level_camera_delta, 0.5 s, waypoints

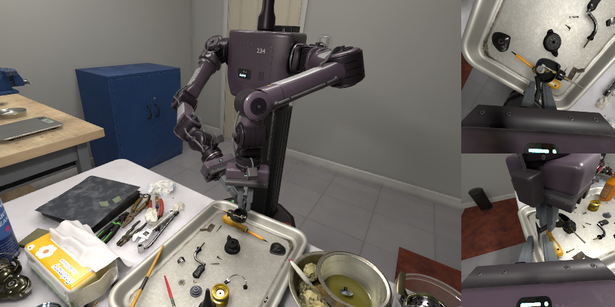R 41 439 658, 58 47 -66, -75 0 -66, 17. L 60 447 603, -1 100 -5, -100 0 5, 12. Camera 526, 2 43 90, 100 -5 0

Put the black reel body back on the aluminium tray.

R458466547500500500500 L512506442494503500488
